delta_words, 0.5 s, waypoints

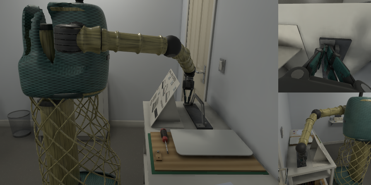R 352 529 1492, -10 92 -39, 97 -1 -26, 9. Base. Camera 568, 0 30 95, 100 -1 0

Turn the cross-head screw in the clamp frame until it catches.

R left 4 down 2 near 6 tipaway 14 cw 13 tipright 5 close 9 B500500501
